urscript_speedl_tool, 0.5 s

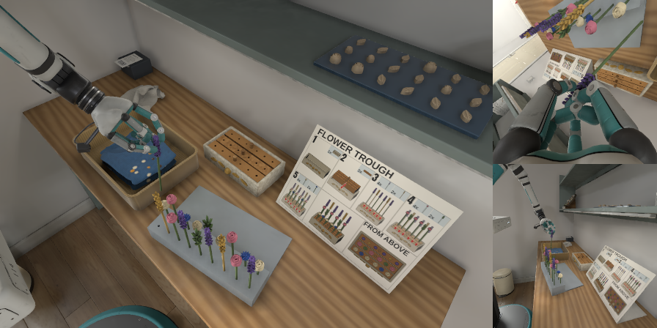R -216 518 503, 73 66 -18, 26 -2 96, 19, tips 0 -9 146, -10 3 116, 12 18 146, -12 18 146, 20 7 91. Base. Camera 847, 1 76 65, 100 -2 0

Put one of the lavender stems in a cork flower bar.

speedl(in_tool([-0.125, 0.171, 0.106, -0.27, -0.14, -0.14]), a=5)
rq_move(248)
set_thumb([0.000, 0.000, 0.000])
set_index([0.000, 0.000, 0.000])
set_middle([0.000, 0.000, 0.000])
set_ring([0.000, 0.000, 0.000])
set_little([0.000, 0.000, 0.000])
set_base([0.000, 0.000, 0.000])
